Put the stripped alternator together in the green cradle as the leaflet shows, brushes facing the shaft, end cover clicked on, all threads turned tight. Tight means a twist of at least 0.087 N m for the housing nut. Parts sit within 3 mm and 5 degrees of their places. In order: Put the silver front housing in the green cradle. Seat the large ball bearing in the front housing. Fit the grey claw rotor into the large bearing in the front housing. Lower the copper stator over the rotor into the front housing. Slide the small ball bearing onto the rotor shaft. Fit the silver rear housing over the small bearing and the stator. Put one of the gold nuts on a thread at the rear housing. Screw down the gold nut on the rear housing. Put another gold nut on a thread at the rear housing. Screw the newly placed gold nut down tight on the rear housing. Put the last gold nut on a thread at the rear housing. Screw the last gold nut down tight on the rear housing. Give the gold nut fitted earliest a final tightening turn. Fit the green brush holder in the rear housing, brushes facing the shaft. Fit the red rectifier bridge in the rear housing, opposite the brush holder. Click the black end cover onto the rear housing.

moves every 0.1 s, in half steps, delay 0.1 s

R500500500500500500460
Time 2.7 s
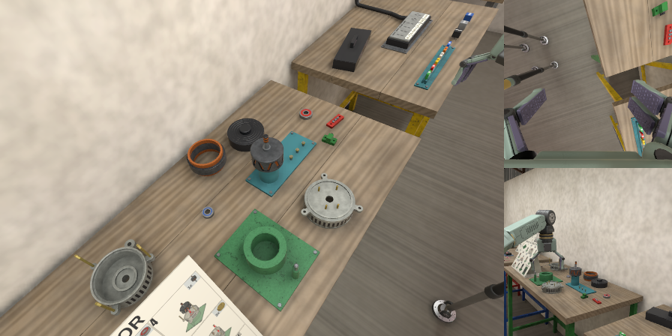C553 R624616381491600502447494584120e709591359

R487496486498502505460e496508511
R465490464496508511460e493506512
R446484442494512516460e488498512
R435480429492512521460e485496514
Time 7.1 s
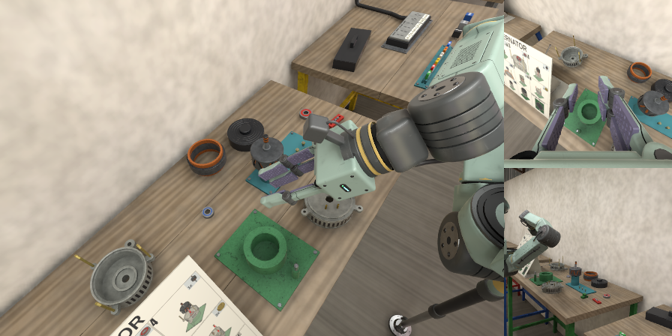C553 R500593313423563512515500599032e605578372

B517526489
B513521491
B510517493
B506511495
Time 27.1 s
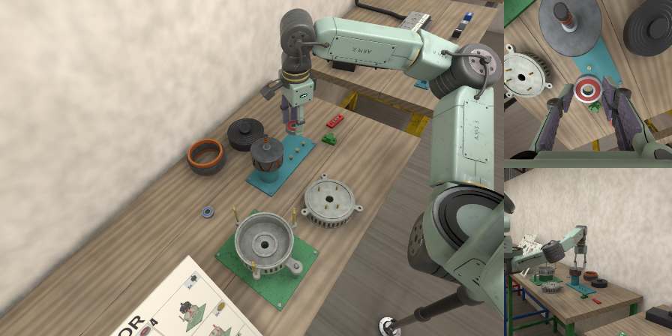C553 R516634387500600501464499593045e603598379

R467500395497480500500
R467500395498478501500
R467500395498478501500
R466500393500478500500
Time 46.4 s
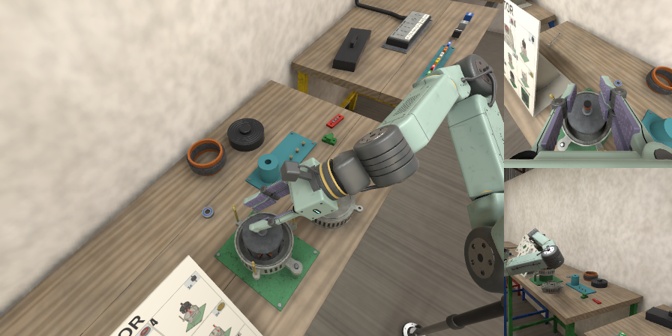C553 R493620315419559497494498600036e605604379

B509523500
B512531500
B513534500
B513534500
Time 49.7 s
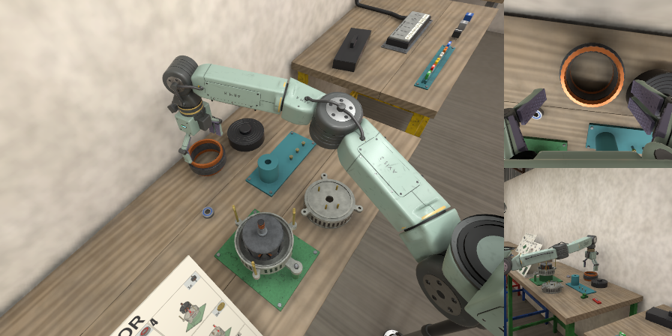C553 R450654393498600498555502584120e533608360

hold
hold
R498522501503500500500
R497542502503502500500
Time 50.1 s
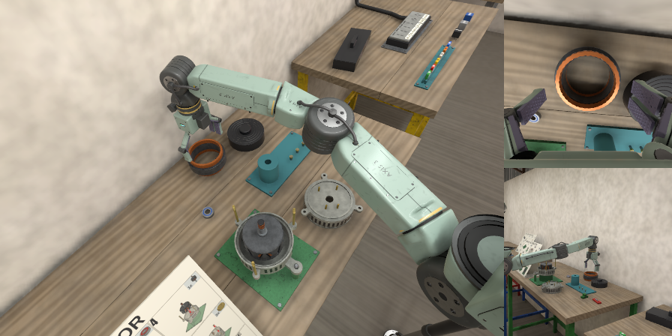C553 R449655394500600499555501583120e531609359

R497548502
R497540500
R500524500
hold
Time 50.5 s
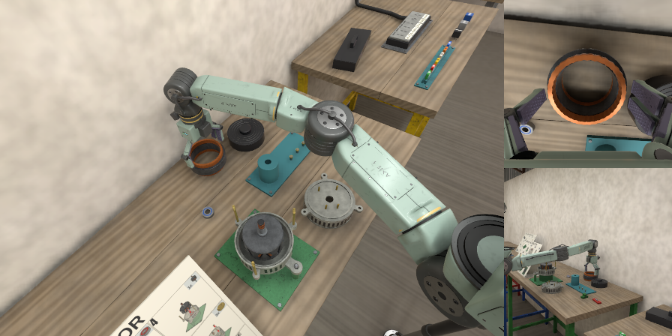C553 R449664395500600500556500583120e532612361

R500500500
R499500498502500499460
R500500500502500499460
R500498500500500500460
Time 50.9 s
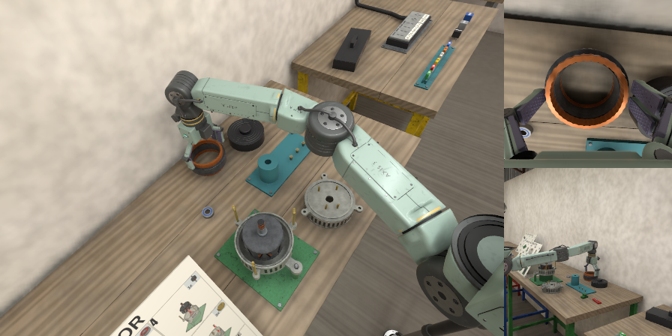C553 R449665395500600501556499583120e532613361

R500498500500500500460
R501500502500500500460
R501500502500500500490
R501500502500500500490
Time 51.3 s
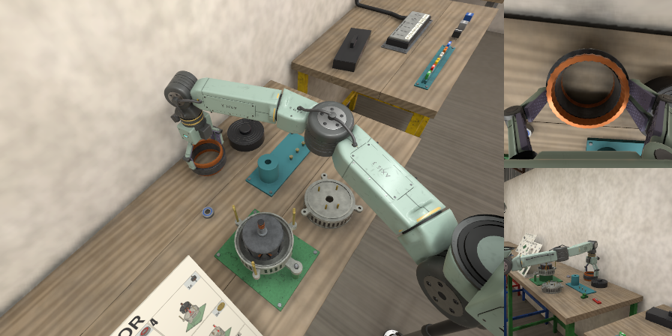C553 R448665394500600501556499583111e532613361

R501500502500500500490
R501498502
R501486502
R501474502
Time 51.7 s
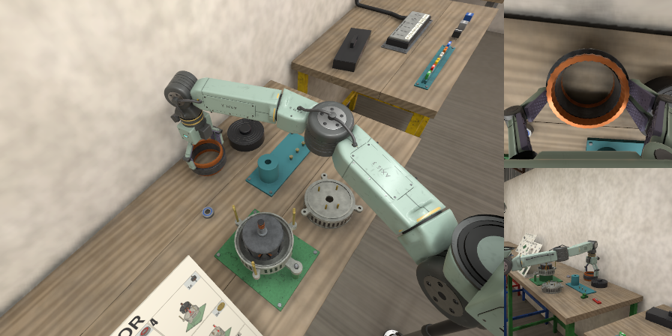C553 R448665395500600501556499583111e532613361

R500464500
R498462497
R499470498
hold
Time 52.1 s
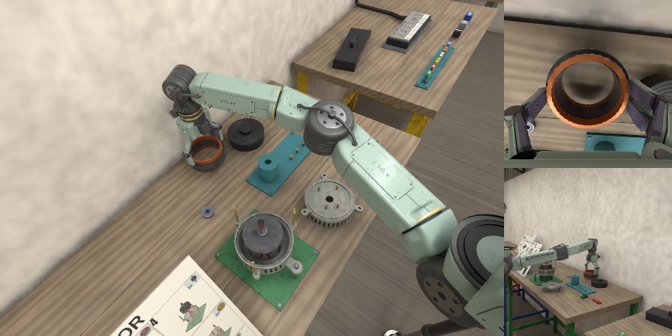C553 R449660395500600501556499583111e531611360

hold
hold
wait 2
R503492498
hold
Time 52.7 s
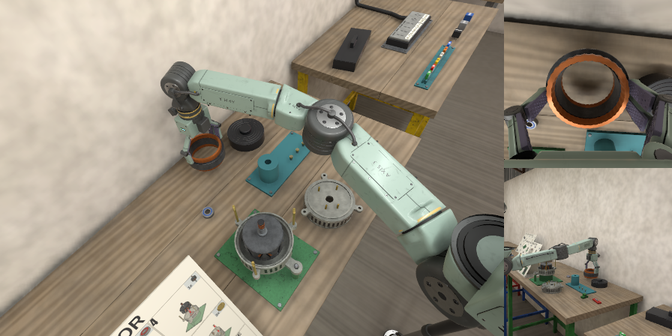C553 R448659395500600501556499583111e531610360

hold
hold
R514474475500490500500
R529450451500480500500
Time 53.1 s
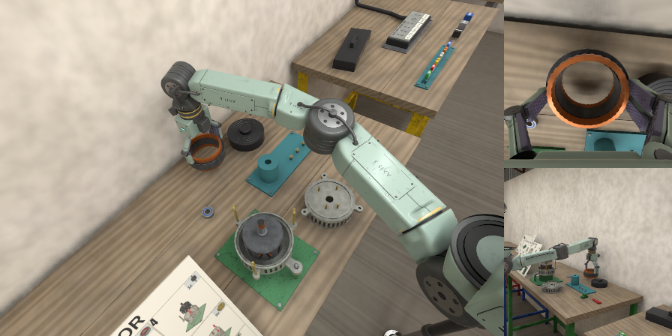C553 R449658395500600501556499583111e532610360

R540430433500472500500
R543426428500470500500
R544424422500468500500
R545424424499468498500
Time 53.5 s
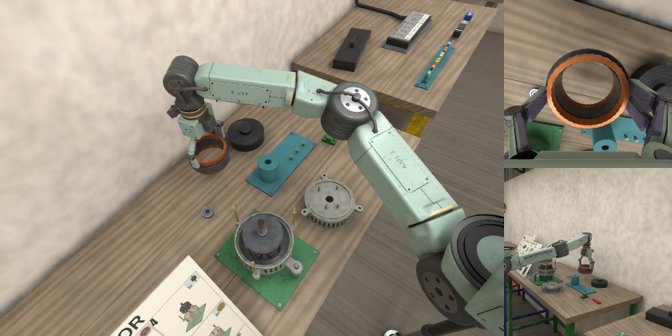C553 R456647382499600501540499592111e543602364

R546422421499468498500e540470503
R544424422499468498500e537472500
R546422421498466501500e535466496
R546424421497466500500
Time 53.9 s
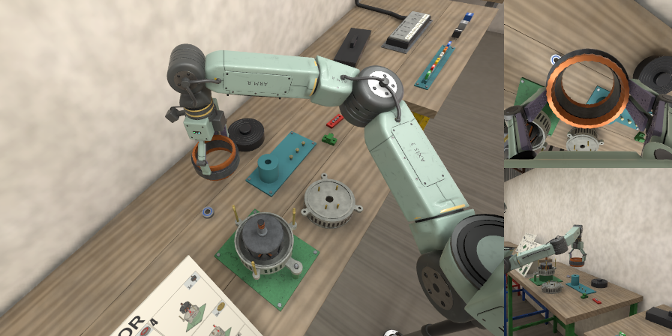C553 R465632366499600502517499598111e553595365

R546426421499468498500
R546430418499468498500
R550448410500466500500
R553472408500466500500
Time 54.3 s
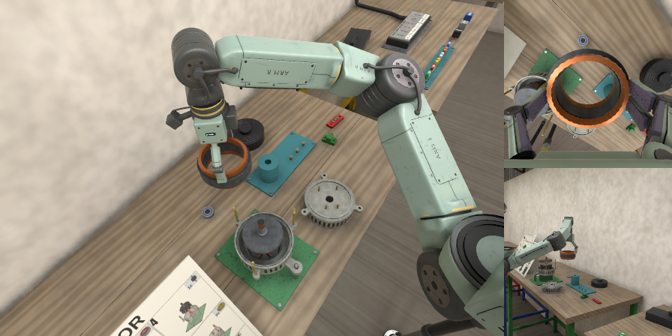C553 R475618350499600501494499600111e559588363

R555486404499466498500
R556492401499468498500
R557498400499468498500
R553506408497470500500
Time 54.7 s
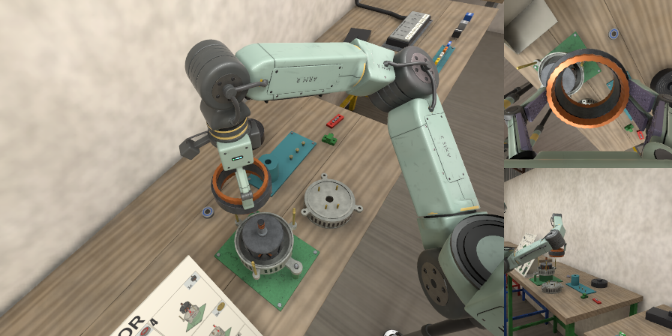C553 R486615330499600501470498595111e564586363

R536528438497480500500
R519550466499488498500
R508558487
R501548494
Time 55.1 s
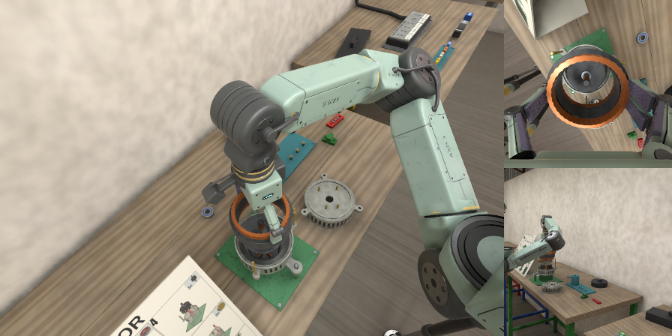C553 R494622316499600501455499589111e565588365

R502524499
R500504500
hold
hold
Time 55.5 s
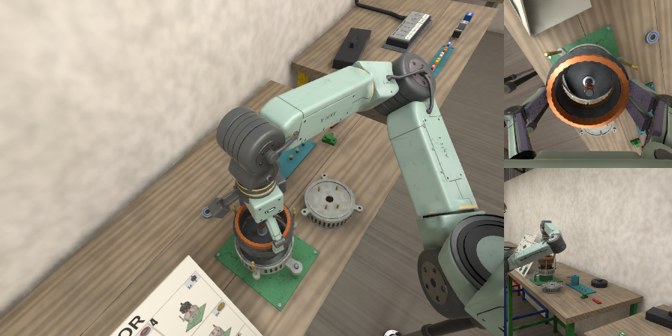C553 R494629315500600501455499589111e565591366

R497506500
R494518499500500503500
R496520498
R500516500
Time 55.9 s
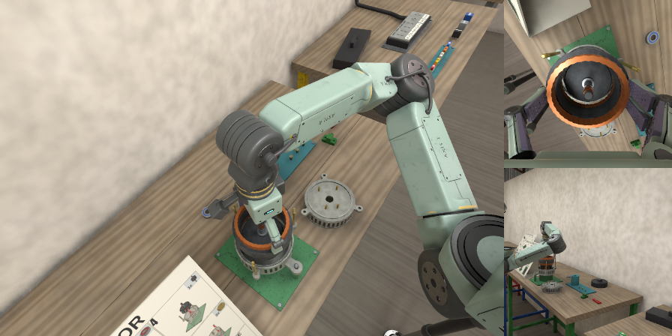C553 R493631315499600501455499589111e565592367

R501518502
R500526500
R499530498
R500530500
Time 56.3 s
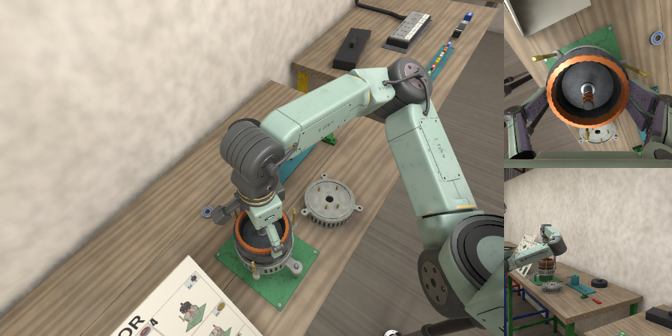C553 R493637315498600500455499589111e565595368

R502524499
R500516500
R500506500
hold
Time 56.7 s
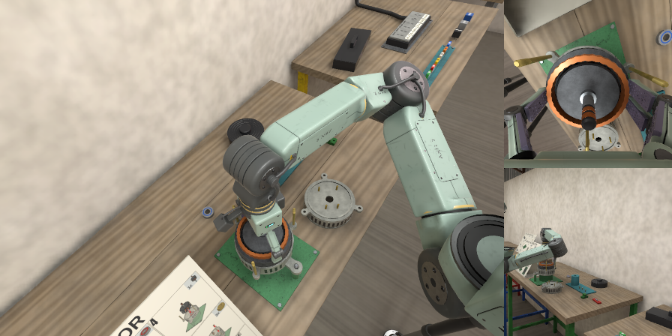C553 R493643315498600500455499589111e565598369

hold
R502504499502500499510
hold
hold
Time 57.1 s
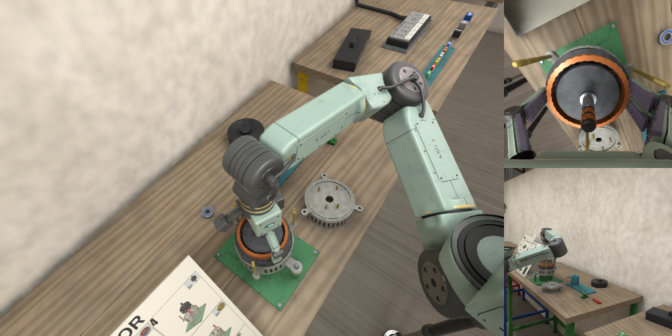C553 R493643315499600500455500589114e565598369

R500500500501500502500
R500488500
R501468502
R501448502
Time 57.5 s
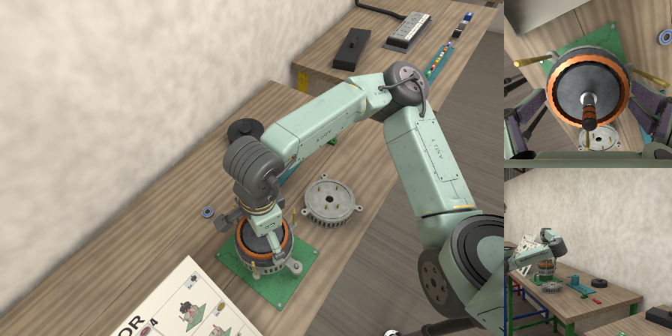C553 R493642315498600501455499589120e565597369

R500438500
R500440500
R499452498
R486472511500504500460
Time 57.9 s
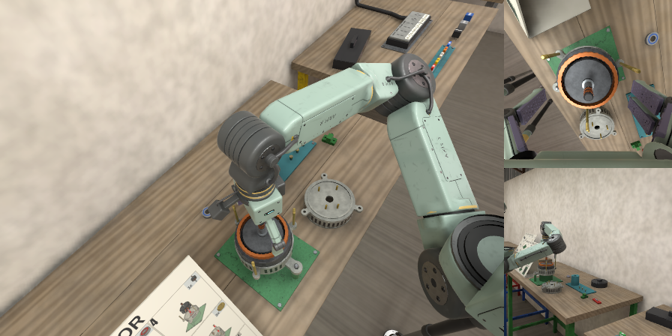C553 R493630315498600501455499589120e565592367

R463488530500512500460
R439498548499520498460
R424502559499524498460
R419506565500526500460e457506492
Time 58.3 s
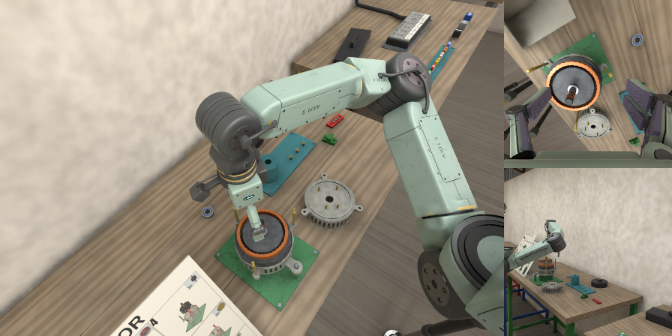C553 R484627322499600500464500593104e562590365

R419512565501526502460e454510492
R419526563501528502463
R424544559501530502500
R437564549501530502500
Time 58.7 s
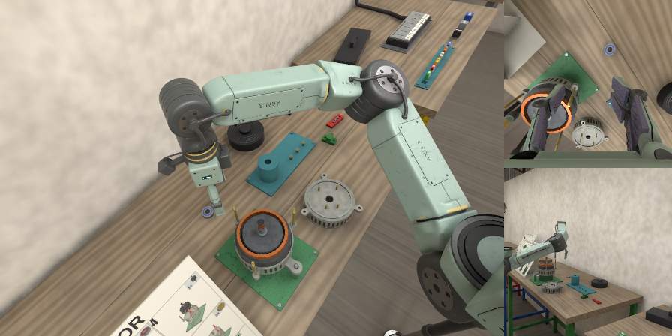C553 R468631336500600500483500599068e552592363

R447580542501530502500
R456590535501528502500
R461596531501528502500
R468584524501524502500
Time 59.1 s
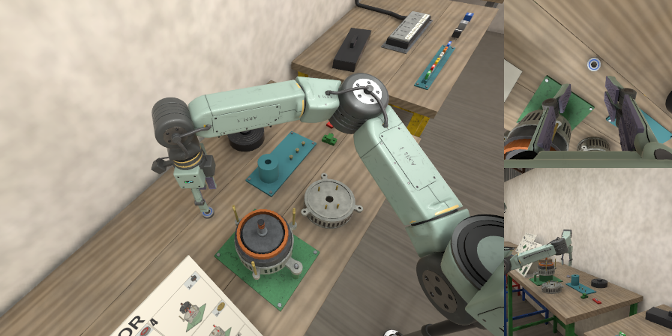C553 R457647344500600500504500600054e545598363

R474568519500518500500
R486542511498510501500
R492518503500504503500
hold
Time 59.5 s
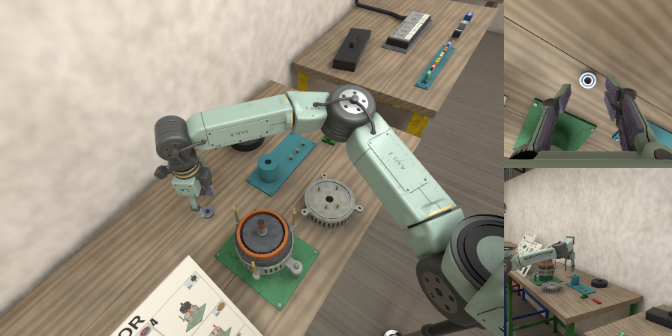C553 R453660348500600499515501599054e541605364

hold
hold
R503526500
R503552500502500499500
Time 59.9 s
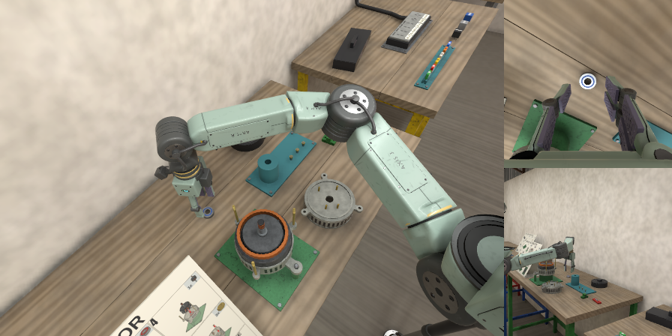C553 R452660348499600500515500599054e541605364

R502558499
R500546497
R500526500
hold
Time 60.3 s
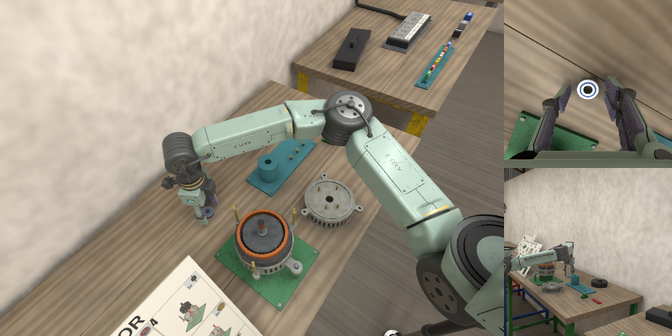C553 R453671347500600501515499599054e541610365

hold
R500498500500500500460
R500498500500500500460
R500500500500500500460
R500500500500500500460
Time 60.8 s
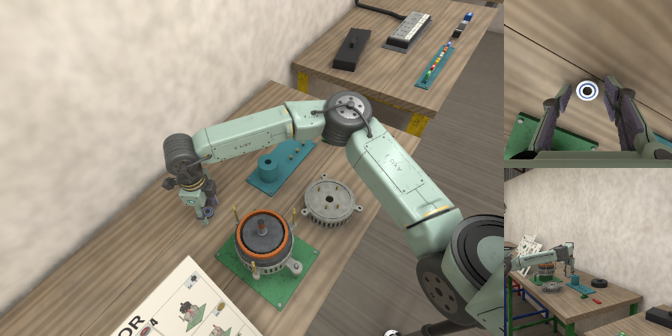C553 R453671348500600501515499599050e541610365

R500500500500500500460
R500500500500500500466
hold
hold
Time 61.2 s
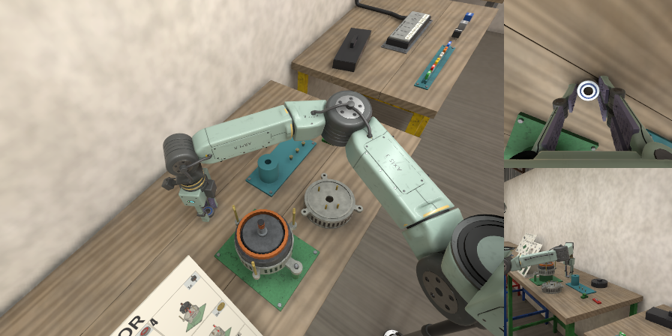C553 R453671348500600501515499599033e541610365

hold
hold
R500498500
R500486500
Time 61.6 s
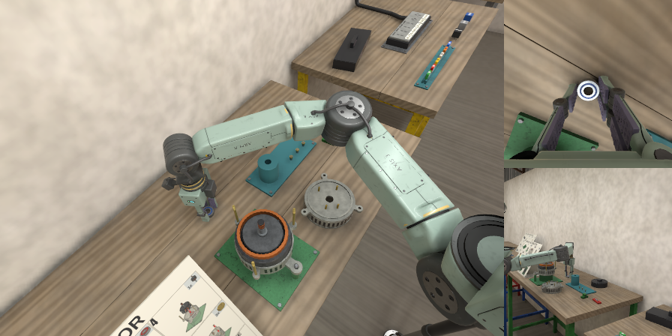C553 R453671348500600501515499599033e541610365

R500474500
R500468500
R500474500
R500484500
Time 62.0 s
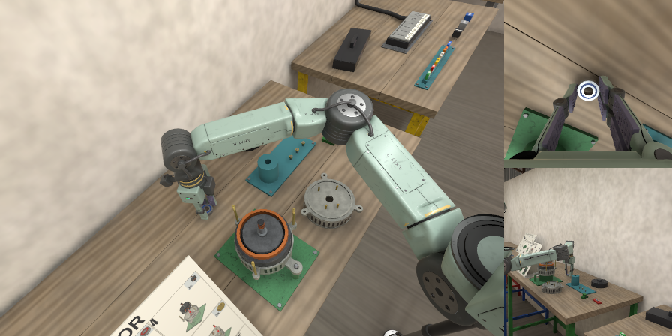C553 R453667348500600500515500599032e542608365

hold
hold
hold
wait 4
R508472494500490500500
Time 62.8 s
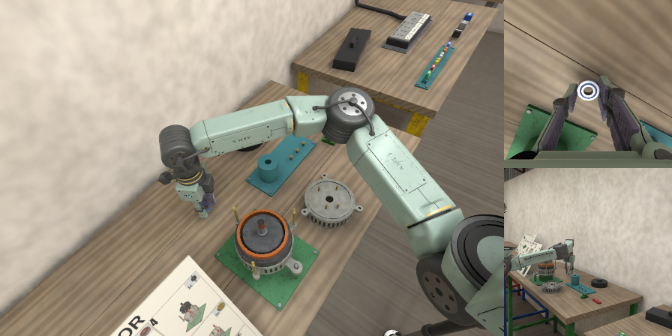C553 R453665348500600501515499599032e542607365

R516442488500478500500
R524416482500468500500
R526408481500464500500
R526402478499462498500
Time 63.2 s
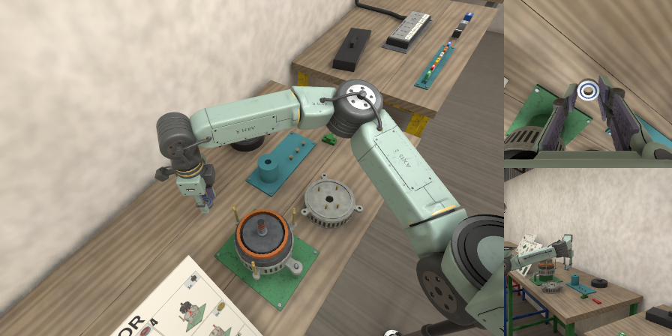C553 R456652345499600501498499600032e544603364

R529402476499462498500
R532408473499460498500
R542414469502458499500
R555426459502456499500
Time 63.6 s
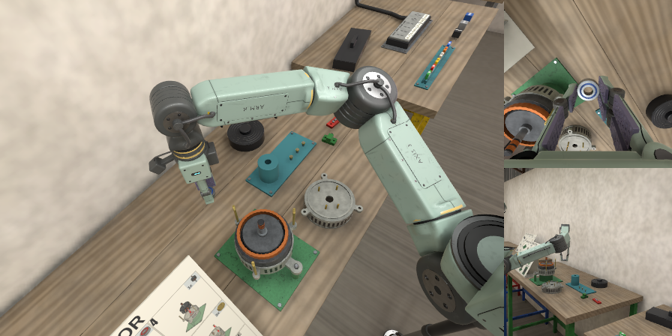C553 R463632339499600500470500595032e547594362

R565444449500456500500
R573468443499458498500e533498510
R576484438499460498500
R579494436499462498500
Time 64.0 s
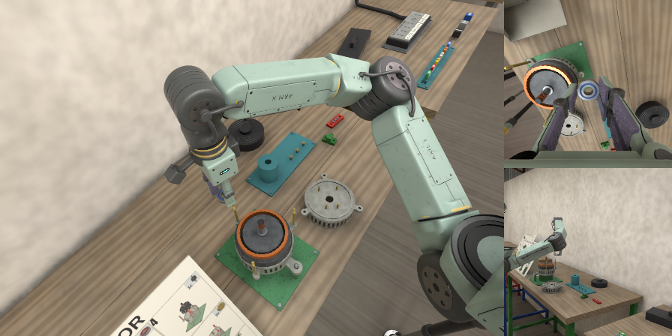C553 R477622329499600501441498581032e554590363

R577500440499464498500
R563502451498472497500
R544502465498480497500
R523502480499490498500
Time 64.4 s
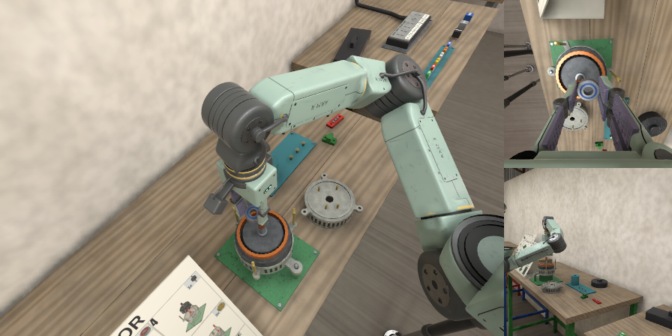C553 R491621317499600501424499565032e561591365

hold
hold
hold
R500500500
